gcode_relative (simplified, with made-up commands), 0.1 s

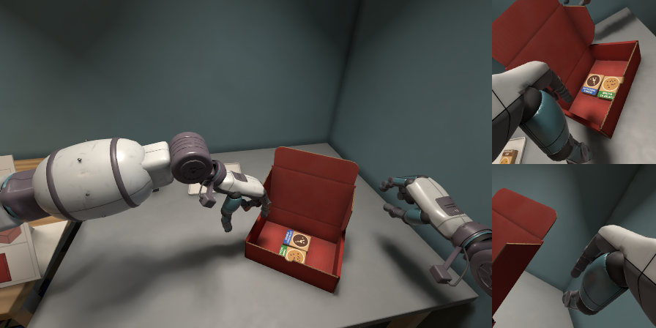R 697 -322 198, 74 19 -65, 62 17 76, 15, tips 22 33 153, 23 83 155, 9 54 93. L 654 43 131, 2 -1 -100, -51 86 -2, 58, tips 21 -4 153, 21 -111 154, 9 -55 93. Base. Head 5 34. Camera 228 8 600, 83 7 -56, 9 -100 0

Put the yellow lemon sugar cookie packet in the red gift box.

T1 G91 G1 X0.0 Y0.0 Z0.0 A0.0 B0.0 C0.0 S14.6
T2 G91 G1 X9.7 Y15.4 Z0.9 A-0.2 B0.2 C3.8 S58.2
